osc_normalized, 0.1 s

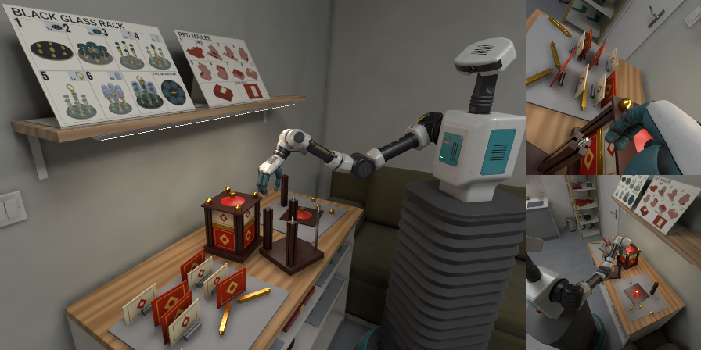R 681 -188 278, 3 0 -100, 87 49 2, 42, tips 15 18 124, 24 76 125, 6 76 125, -10 40 66, -21 39 59. Base. Camera 894 888 724, -16 -93 -33, -99 17 0

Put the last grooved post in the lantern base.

[-0.053, -0.135, 0.014, -0.010, 0.008, -0.010, 0.11, 0.000, 0.000, 0.000, 0.000, 0.000, 0.000, 0.000, 0.000, 0.000, 0.000, 0.000, 0.000, 0.000, 0.000, 0.000, 0.000, 0.000, 0.000]
